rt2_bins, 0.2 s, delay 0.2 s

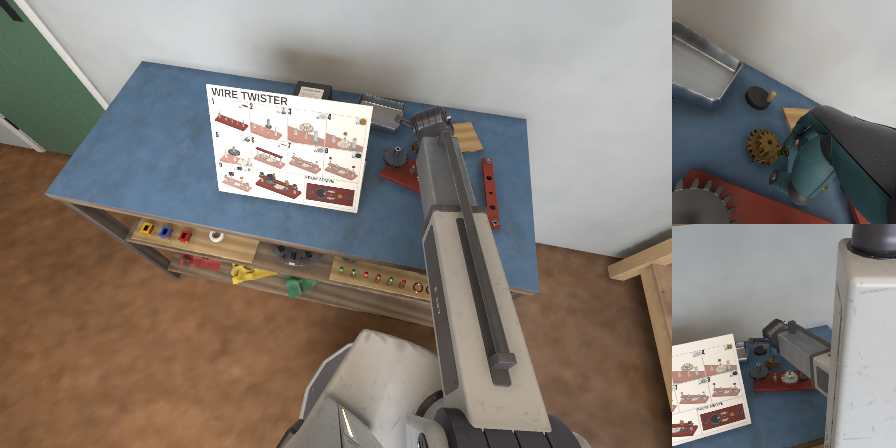R 716 351 882, 0 0 -100, 100 -5 0, 0, tips 18 34 104, 19 60 104, 7 34 80, -8 30 72, -17 31 65. Base. Head 34 63. Camera 6 208 1663, 37 26 -89, 57 -82 0

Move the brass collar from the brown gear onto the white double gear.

0 105 112 138 129 129 137 255 128 128 128 128 128 128 128 128 128 128 128 128 128 128 128 128 128 128 128 128
